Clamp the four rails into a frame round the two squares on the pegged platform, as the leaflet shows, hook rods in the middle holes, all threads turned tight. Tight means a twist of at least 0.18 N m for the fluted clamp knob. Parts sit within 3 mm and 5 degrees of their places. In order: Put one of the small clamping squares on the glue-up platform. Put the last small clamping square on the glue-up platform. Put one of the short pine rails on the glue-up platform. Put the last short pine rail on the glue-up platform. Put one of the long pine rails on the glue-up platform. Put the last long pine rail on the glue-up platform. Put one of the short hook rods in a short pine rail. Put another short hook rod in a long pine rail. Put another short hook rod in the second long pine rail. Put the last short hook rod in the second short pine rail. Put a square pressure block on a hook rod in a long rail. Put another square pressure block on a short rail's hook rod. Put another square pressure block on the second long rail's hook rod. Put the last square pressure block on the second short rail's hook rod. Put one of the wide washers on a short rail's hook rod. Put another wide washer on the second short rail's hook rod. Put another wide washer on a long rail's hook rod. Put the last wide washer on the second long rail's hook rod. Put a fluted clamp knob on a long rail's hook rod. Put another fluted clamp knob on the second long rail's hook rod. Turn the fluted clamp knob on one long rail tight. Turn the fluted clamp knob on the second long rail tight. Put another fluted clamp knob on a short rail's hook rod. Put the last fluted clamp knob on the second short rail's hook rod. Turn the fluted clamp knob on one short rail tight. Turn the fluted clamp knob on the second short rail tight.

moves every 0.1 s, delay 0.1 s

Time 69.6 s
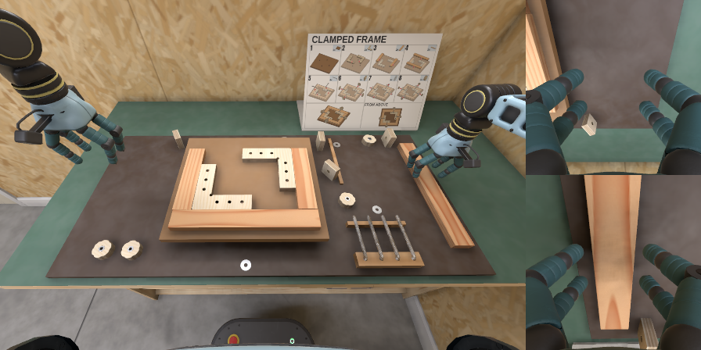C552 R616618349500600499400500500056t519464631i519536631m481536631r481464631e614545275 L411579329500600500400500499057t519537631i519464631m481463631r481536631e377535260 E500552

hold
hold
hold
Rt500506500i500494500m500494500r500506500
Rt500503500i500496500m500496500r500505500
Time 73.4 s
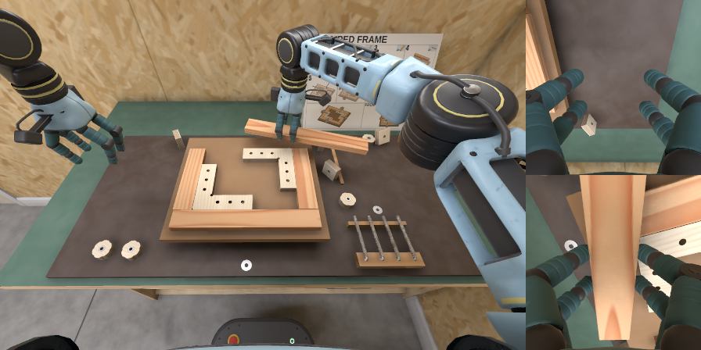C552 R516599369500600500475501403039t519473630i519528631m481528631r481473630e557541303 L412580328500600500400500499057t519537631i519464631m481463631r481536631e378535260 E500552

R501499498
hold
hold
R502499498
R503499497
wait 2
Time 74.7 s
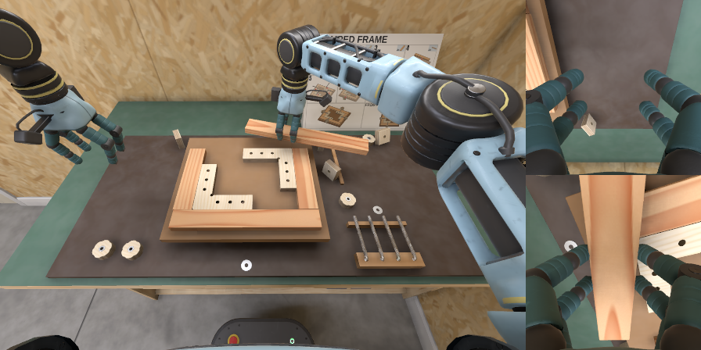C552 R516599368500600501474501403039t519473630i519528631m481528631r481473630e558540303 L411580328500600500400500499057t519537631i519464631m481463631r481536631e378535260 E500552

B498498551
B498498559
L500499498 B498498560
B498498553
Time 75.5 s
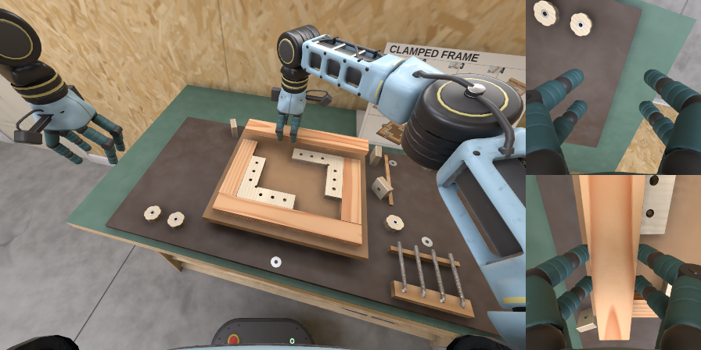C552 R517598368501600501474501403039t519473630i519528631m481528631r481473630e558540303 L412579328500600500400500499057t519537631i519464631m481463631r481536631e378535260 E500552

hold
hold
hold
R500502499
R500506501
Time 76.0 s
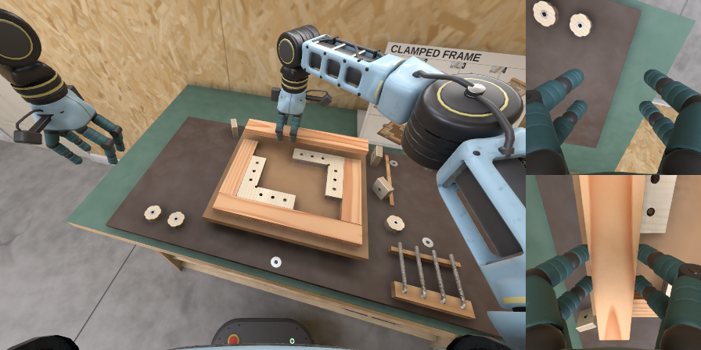C552 R516599368500600501474501403039t519473630i519528631m481528631r481473630e558540303 L411579328500600500400500499057t519537631i519464631m481463631r481536631e378535260 E500552

R500512502
R499516503499499500500
R499517501
R500516500
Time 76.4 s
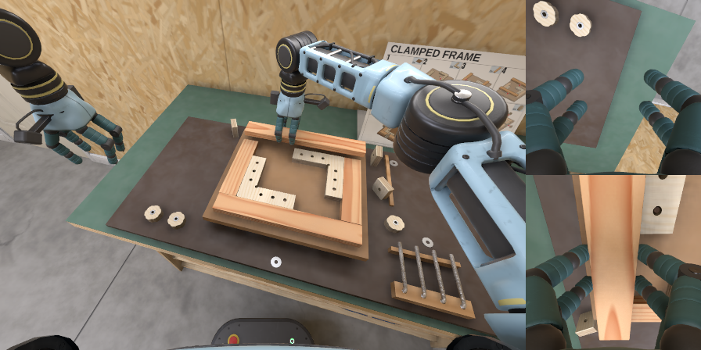C552 R516602370500600500475500403039t519473630i519528631m481528631r481473630e555543303 L411579328500600500400500499057t519537631i519464631m481463631r481536631e378535260 E500552

R501513498
R501510497
R501506496
R501503496
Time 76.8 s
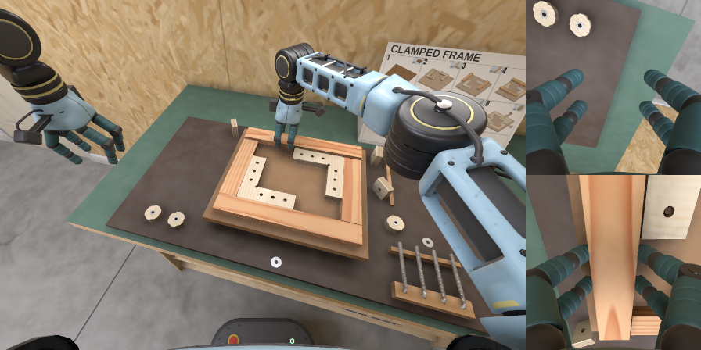C552 R515608370500600500475500403039t519473630i519528631m481528631r481473630e554546303 L411579328500600500400500499057t519537631i519464631m481463631r481536631e378535260 E500552

R501502496
hold
hold
hold
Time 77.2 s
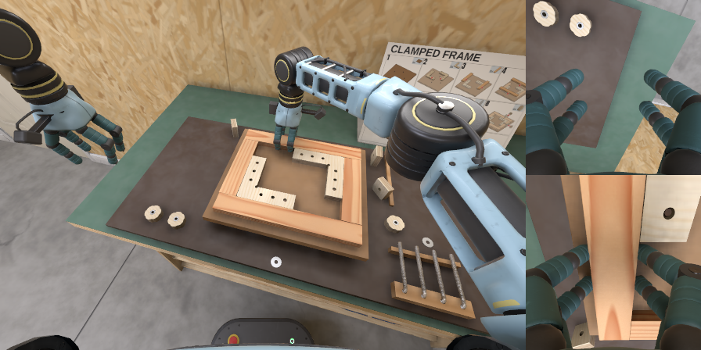C552 R515609369500600500475500403039t519473630i519528631m481528631r481473630e555546303 L411579328500600500400500499057t519537631i519464631m481463631r481536631e378535260 E500552

R501500498t500513497i500476492m500476492r500523492
Rt500504499i500492498m500492498r500508498
Rt500499500i500501500m500501500r500499500
Rt500497500i500503500m500503500r500497500
Rt500496500i500505500m500505500r500496500
Rt500492500i500508500m500508500r500492500
Rt500494500
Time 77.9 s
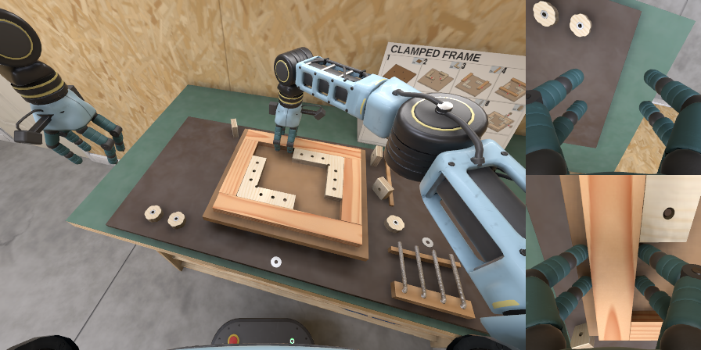C552 R515609369500600500475500403047t519469631i519531631m481531631r481469630e555547304 L411579328500600500400500499057t519537631i519464631m481463631r481536631e378535260 E500552

Ri500504500m500504500r500496500
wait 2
L502499499t500494500i500506500m500506500r500494500
R502497498 L508500497t500488500i500512500m500512500r500488500
R502493497500501501500 L516502494t500488500i500512500m500512500r500488500
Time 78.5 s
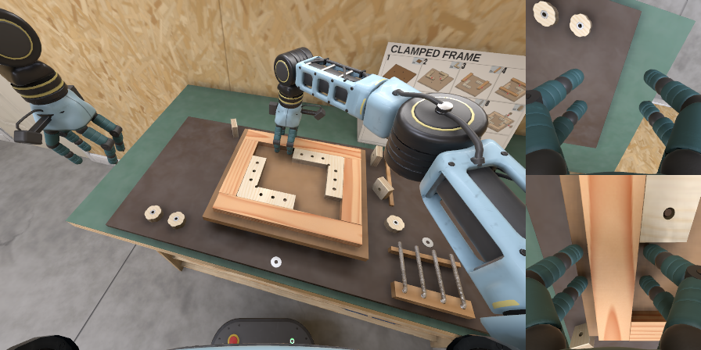C552 R515609369501600500475500403057t519464631i519536631m481536631r481464631e555547304 L412579328500600500400500499055t519536631i519464631m481464631r481536631e378535260 E500552

R506484495500503501500 L531505490t500488500i500512500m500512500r500488500
R510474493500505500500 L545507485t500489500i500511500m500512500r500489500
R518461489500509500500e526477497 L559509481t500493498i500510498m500510498r500490498
R525451485500513500500e533469494 L568510478t500496500i500504500m500504500r500497500
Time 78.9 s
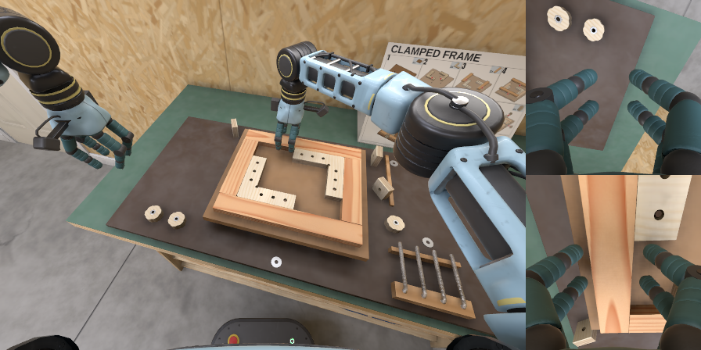C552 R517605368500600500472500404057t519464631i519536631m481536631r481464631e558544303 L421581326500600500400500499026t519521631i519478631m481478631r481522631e379534262 E500552

R532444481500516500500 L572511477t500493498i500509497m500509497r500491497
R536442478500519500500 L574512476t500486495i500520492m500520492r500480492e526486533
R540443476499521500500 L574512476t500498499i500504499m500505499r500496499e532485536
R543446474499523500500 L574512476t500505502i500494503m500494503r500505503e538485538
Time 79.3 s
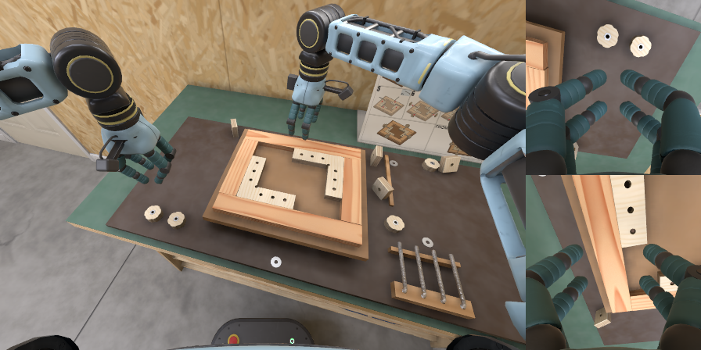C552 R525589364500600501458501409057t519464631i519536631m481536631r481464631e572533301 L441585320499600500400499499012t519514630i519486630m481486630r481515629e385531271 E500552

R547450472499525500500 L574512476m500490504e543488539
R550457469499527500500 L574513476e550490539
R554466467499529500500 L574513476i500497501e556493537
R557476465499531500500 L574512477e561495533
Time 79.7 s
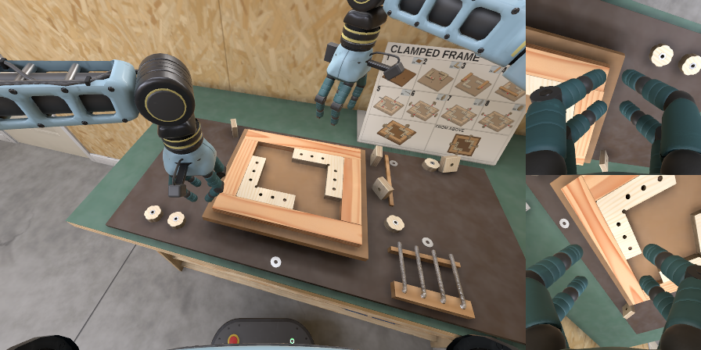C552 R540570355500600501434501425057t519464631i519536631m481536631r481464631e588524292 L467589312499600500400499499014t519516631i519485631m481486631r481515631e400526285 E500552

R559490465499532500500 L574512477e566498529
R559503464499532500500 L573512477e568500523
R557517465499532500500 L568511478e565501516
R554528467499530500500 L559510480
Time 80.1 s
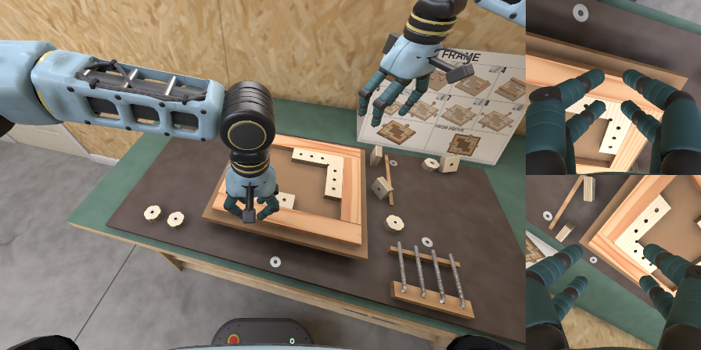C552 R562564342500600501409500458057t519464631i519536631m481536631r481464631e605524279 L496594304499600500400499499016t519516631i519484631m481484631r481516631e422524296 E500552

R546534471499526500500 L544508485
R537534476499522500500 L529505490
R525527483499515500500 L515502495
R515518489499510500500
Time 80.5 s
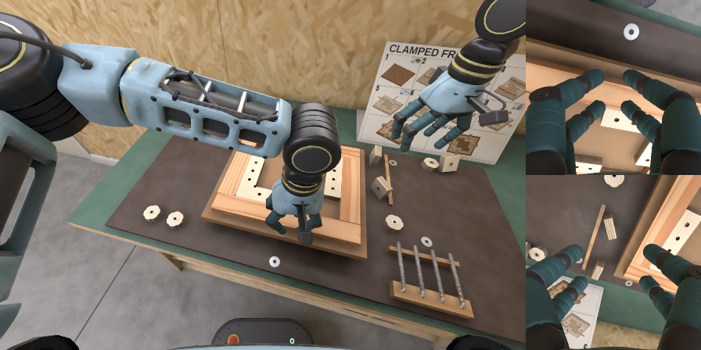C552 R579575332499600501400499490057t519464631i519536631m481536631r481464631e616532266 L513597298499600500400499499016t519516631i519484631m481484631r481516631e439525299 E500552

R507509494
hold
hold
hold
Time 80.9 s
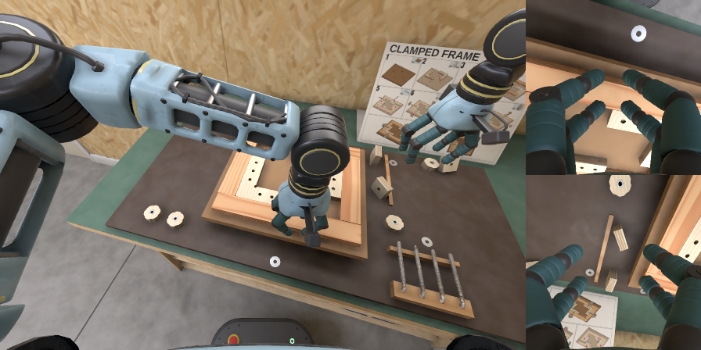C552 R584579329499600500400499499057t519464631i519536631m481536631r481464631e619535262 L515598298500600500400500499016t519516631i519484631m481484631r481516631e441526299 E500552

hold
hold
R498499499 L498500499
R497499500
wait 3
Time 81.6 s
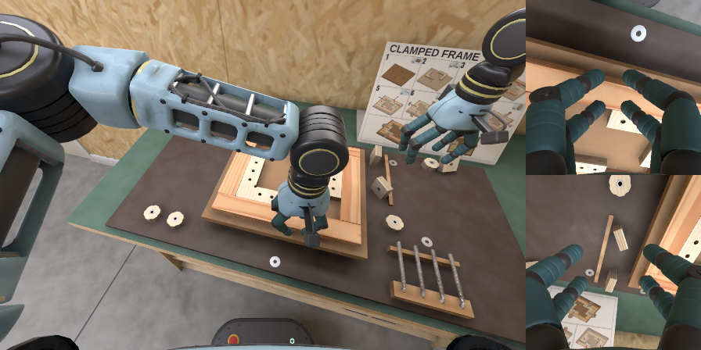C552 R583579330499600500400499499057t519464631i519536631m481536631r481464631e619535263 L515598298500600500400500499016t519516631i519484631m481484631r481516631e440526299 E500552

hold
B499495495
B498484484
B497471471
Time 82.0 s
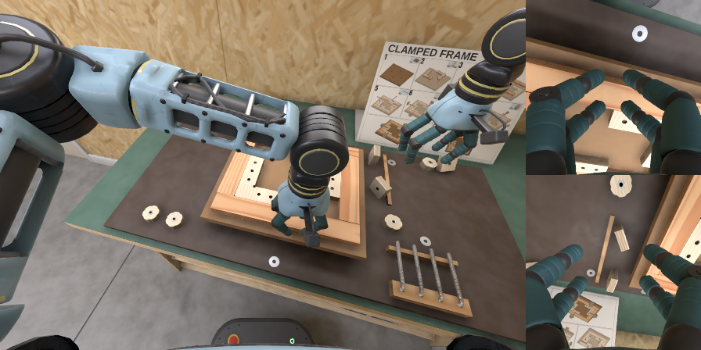C552 R584579330500600500400500499057t519464631i519536631m481536631r481464631e620535263 L516598298500600500400500499016t519516631i519484631m481484631r481516631e441526299 E500552

B495460461
B494452453
B493449450
L499499498 B493451451
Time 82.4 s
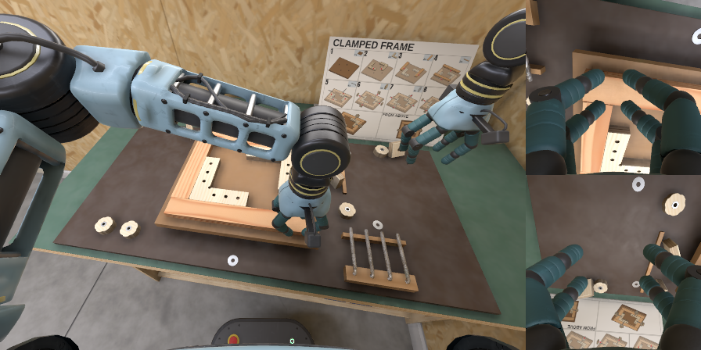C552 R584580329499600500400499499057t519464631i519536631m481536631r481464631e615535264 L515598298500600500400500499016t519516631i519484631m481484631r481516631e436526298 E500552

B494456456
B495464464
R495498499500500499500 B497476475
B499489488
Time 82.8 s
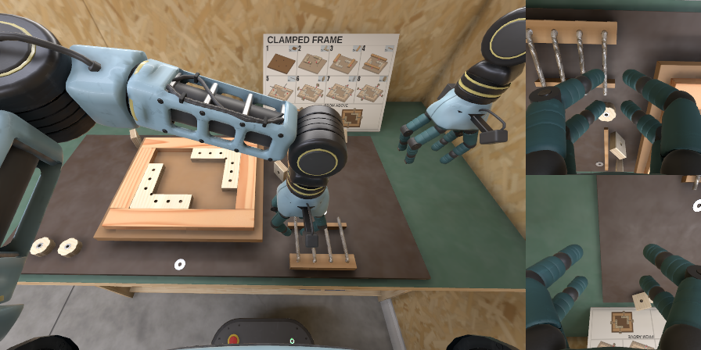C552 R582580330499600500400499499057t519464631i519536631m481536631r481464631e616535264 L514598298500600500400500499016t519516631i519484631m481484631r481516631e436525299 E500552

hold
hold
hold
hold
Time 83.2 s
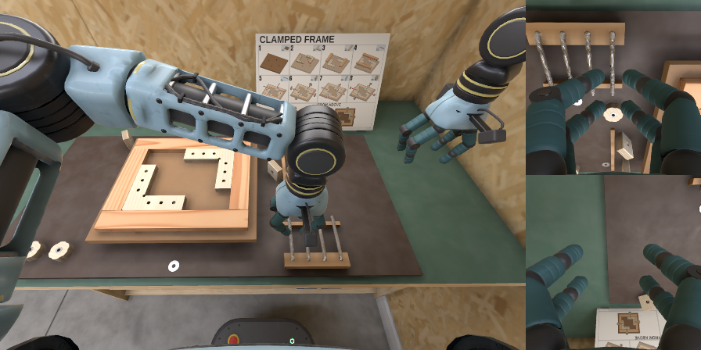C552 R583579330500600500400500499057t519464631i519536631m481536631r481464631e619535263 L514598298500600500400500499016t519516631i519484631m481484631r481516631e440525299 E500552

hold
hold
hold
hold
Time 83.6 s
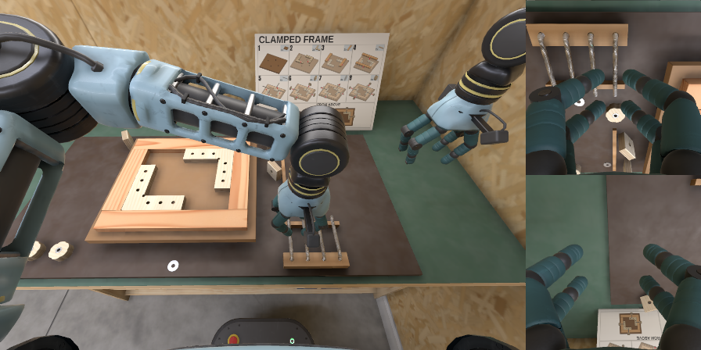C552 R583580330499600500400499499057t519464631i519536631m481536631r481464631e619535263 L515598298500600500400500499016t519516631i519484631m481484631r481516631e440526299 E500552

L498504499
L499509499
L499519499
L498527500
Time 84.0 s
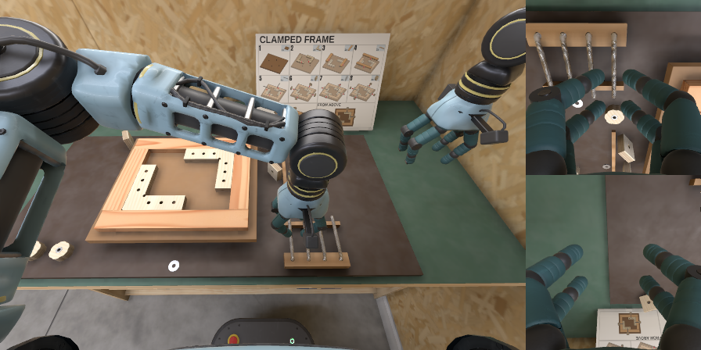C552 R583579330500600500400500499057t519464631i519536631m481536631r481464631e619535263 L515599298500600500400500499016t519516631i519484631m481484631r481516631e441526299 E500552

L496534500
L497535499
L497532499500499499500e505513503
L498526499
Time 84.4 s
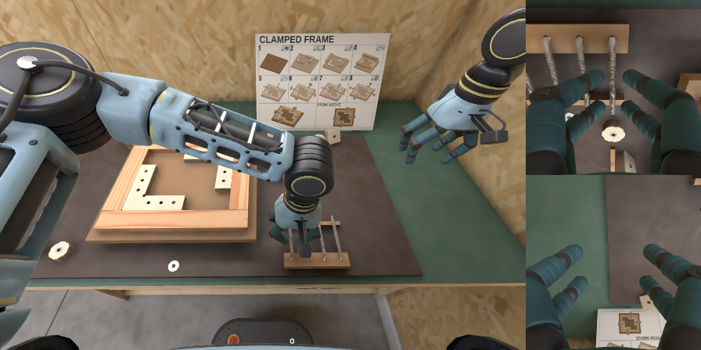C552 R583579330500600500400500499057t519464631i519536631m481536631r481464631e619535263 L514612298500600500400500499016t519516631i519484631m481484631r481516631e442532301 E500552

L499518499
L499511499
hold
hold
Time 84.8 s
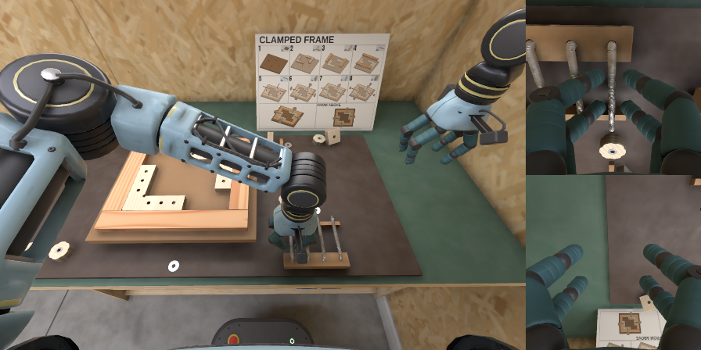C552 R583580330499600500400499499057t519464631i519536631m481536631r481464631e619535263 L514618298500600500400500498016t519516631i519484631m481484631r481516631e443535302 E500552

hold
L500500498
L501499498500500501500
hold
L500499499t500495500i500505500m500504500r500495500
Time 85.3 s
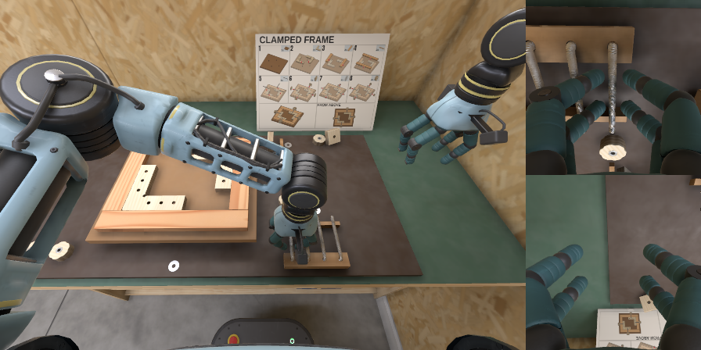C552 R583580330500600500400500499057t519464631i519536631m481536631r481464631e619535263 L514618298500600500400500498016t519516631i519484631m481484631r481516631e443535302 E500552

hold
Lt500495500i500505500m500504500r500495500
Lt500495500i500505500m500505500r500495500
Lt500495500i500505500r500495500
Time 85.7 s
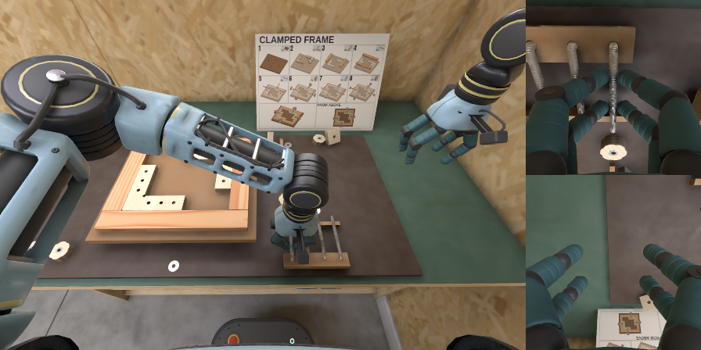C552 R583580330499600500400499499057t519464631i519536631m481536631r481464631e619535263 L514618298500600500400500498007t519511631i519488631m481488631r481511631e444535302 E500552

Lt500499500i500501500m500505500r500494500
Lt500497498i500506497m500504498r500495497
Lt500493496i500512494m500510495r500490494
Lt500489495i500518491m500516492r500484491
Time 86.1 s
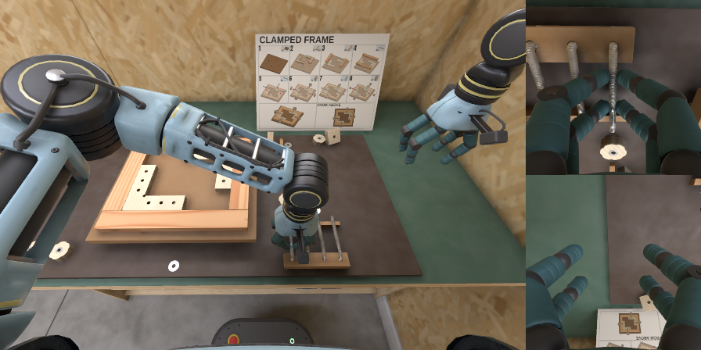C552 R583580330499600500400499499057t519464631i519536631m481536631r481464631e619535263 L514618298500600500400500498004t519510631i519489631m481489631r481509632e444535302 E500552

hold
Li500516492
L499498499
L499494499
L499486499
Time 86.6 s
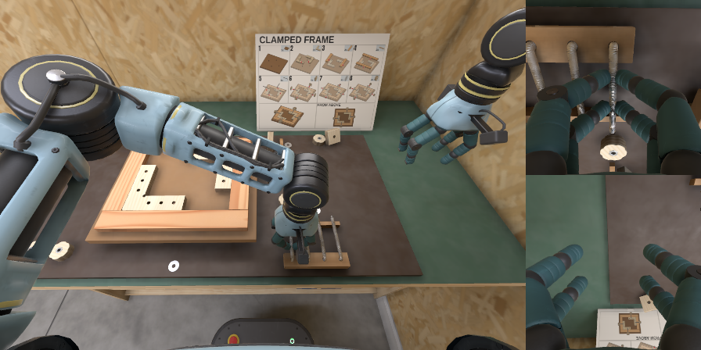C552 R583580330499600500400499499057t519464631i519536631m481536631r481464631e619535263 L514618298500600500400500498002t519509630i519490631m481490631r481509631e444535302 E500552

L498477499
L494469501500498500500
L487463503500495500500
L474464507500490500500e470480494
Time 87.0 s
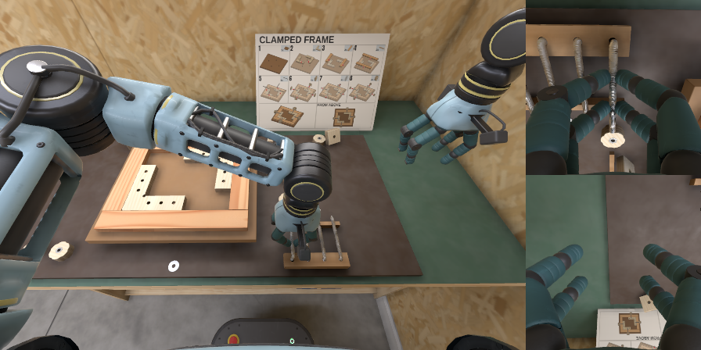C552 R583580330499600500400499499057t519464631i519536631m481536631r481464631e619535263 L514611298500600500400500498002t519509630i519490631m481490631r481509631e441532301 E500552

L460468512500484500500e459480491
R499499499 L447475516500478500500
L438480519500474500500
L433485520500472501500
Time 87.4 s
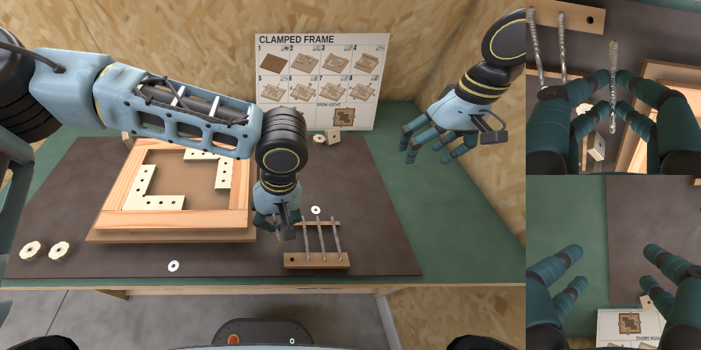C552 R583579330499600500400499499057t519464631i519536631m481536631r481464631e619535263 L502600302500600500402500481002t519509630i519490631m481490631r481509631e428525298 E500552

L431488521500472501500e441497475
L431490521500471501500e444499471
L431492521500471501500e447503468
L430494521500471501500e452508467
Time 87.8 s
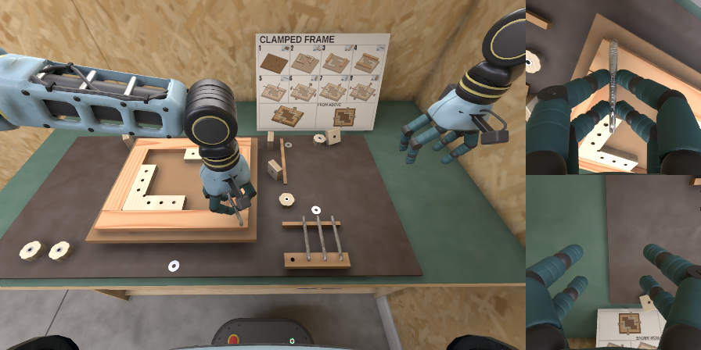C552 R584579330499600500400499499057t519464631i519536631m481536631r481464631e619535262 L479595310501600500414501449002t519509630i519490631m481490631r481509631e406524289 E500552

L430497521500471501500e457510466
L430499521500470501500e462512466
L430501521500470501500e468513468
L430503521500471501500e472513469
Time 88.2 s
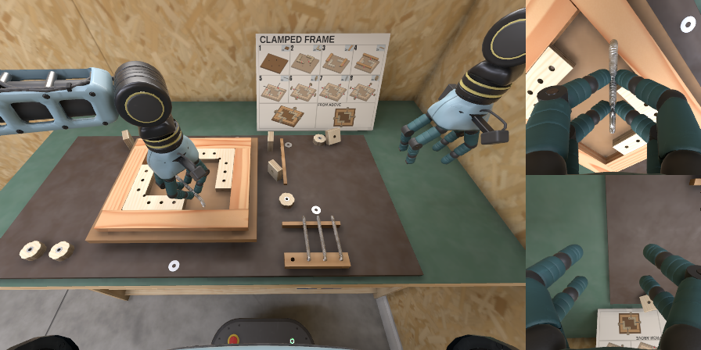C552 R584579330499600500400499499057t519464631i519536631m481536631r481464631e620535262 L455593317501600500437501422002t519509630i519490631m481490631r481509631e390527277 E500552

L430505521500471501500
L430508521500471501500
L431510521500471501500
L437511519500474501500
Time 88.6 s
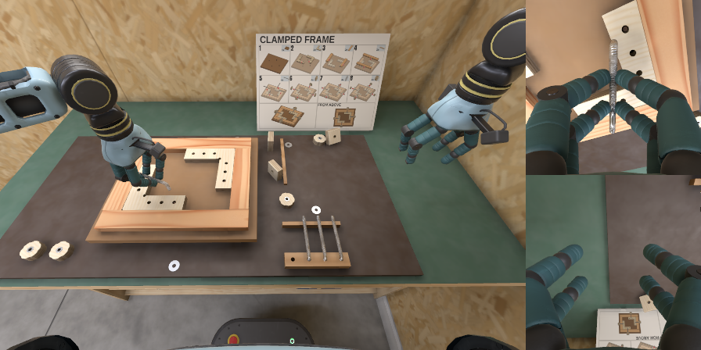C552 R584579330499600500400499499057t519464631i519536631m481536631r481464631e620535263 L430595325501600500468500405002t519509630i519490631m481490631r481509631e381532266 E500552

L445510516500477502500
L459508511500483502500
L473505507500488501500
L486502504501494501500
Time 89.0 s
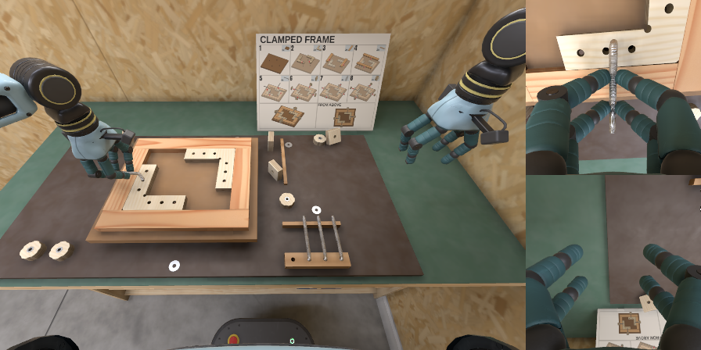C552 R584579330500600500400500499057t519464631i519536631m481536631r481464631e620535263 L411598331501600499496499400002t519509630i519490631m481490631r481509631e378536262 E500552

hold
hold
hold
hold
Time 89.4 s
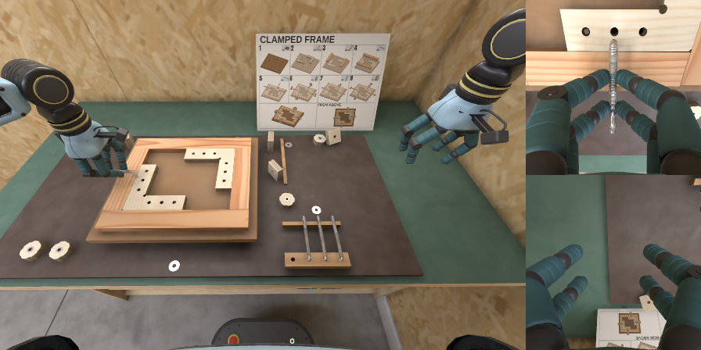C552 R584579330500600500400500499057t519464631i519536631m481536631r481464631e620535263 L407599332500600500501500400002t519509630i519490631m481490631r481509631e378537261 E500552

hold
hold
L501500499
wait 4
L502500498500499500500
L503501498
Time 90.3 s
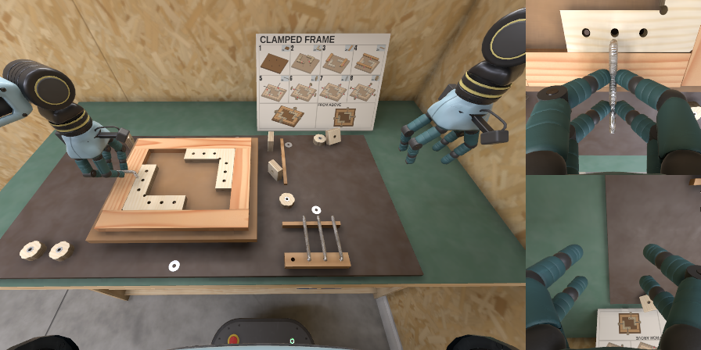C552 R584579330500600500400500499057t519464631i519536631m481536631r481464631e620535263 L407599332500600500501500400002t519509630i519490631m481490631r481509631e378537262 E500552

L505502498500499500500
L505502498500499500500
L504503498e502496503
L503503498500499499500t500491496m500516492r500486493
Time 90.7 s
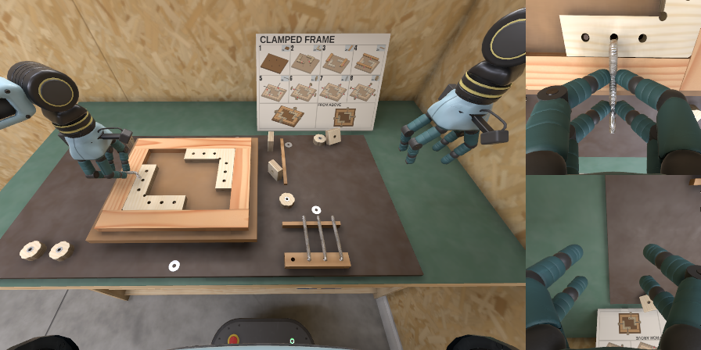C552 R584579330500600500400500499057t519464631i519536631m481536631r481464631e620535263 L409600332500600500502500400002t519509630i519490631m481490631r481509631e378537262 E500552

L501504499
L500504499
L500505499
L500506499
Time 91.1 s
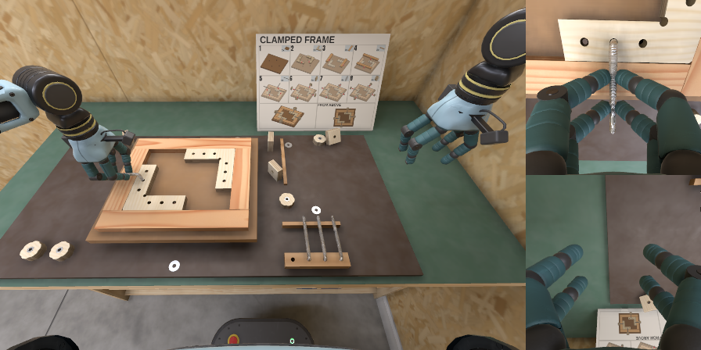C552 R584579330500600500400500499057t519464631i519536631m481536631r481464631e620535263 L409602332500600500503500400002t519509630i519490631m481490630r481509631e378537262 E500552

L500506499
L500506499
L500505499
L500504499t500493497i500512494m500512494r500489495
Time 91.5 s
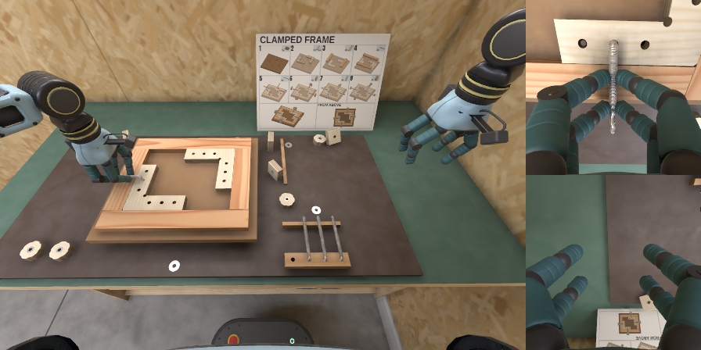C552 R584579330500600500400500499057t519464631i519536631m481536631r481464631e620535263 L409604332500600500503500400002t519509630i519490631m481490630r481509631e378537262 E500552

Lt500498499i500504498m500504498r500496498
L500499499t500501500i500499500m500499500r500501500
Lt500503500i500497500m500497500r500503500
Lt500505500i500495500m500495500r500505500
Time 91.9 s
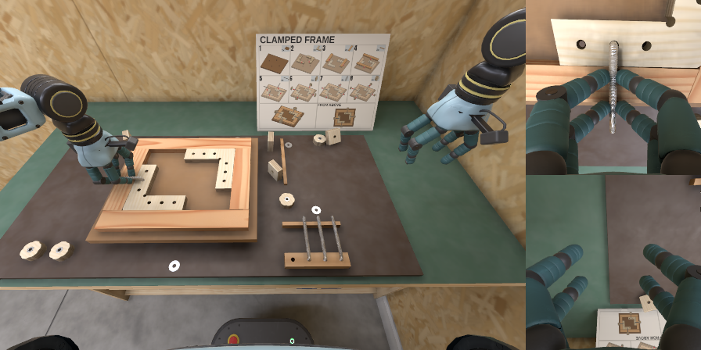C552 R584579330500600500400500499057t519464631i519536631m481536631r481464631e620535263 L409605332500600500503500400005t519510631i519489631m481489631r481510631e378537263 E500552

Lt500506500i500494500m500494500r500506500
Li500496500m500496500
hold
Lr500501500
